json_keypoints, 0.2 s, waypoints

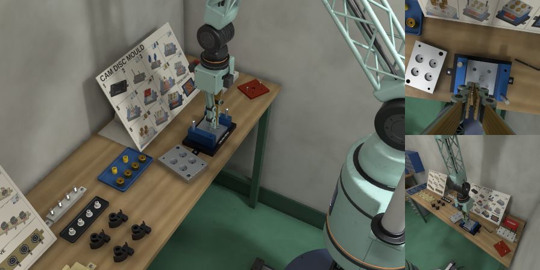R 603 -49 97, 0 0 -100, 0 -100 0, 3. Camera 55 994 1122, 36 -64 -68, -87 -50 1
{"arm": {"points": [602.5, -49.0, 217.5, 602.6, -37.2, 97.5, 602.7, -60.7, 97.5]}}

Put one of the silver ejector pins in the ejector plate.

{"arm": {"points": [602.6, -49.0, 213.0, 602.7, -39.0, 93.0, 602.7, -59.0, 93.0]}}
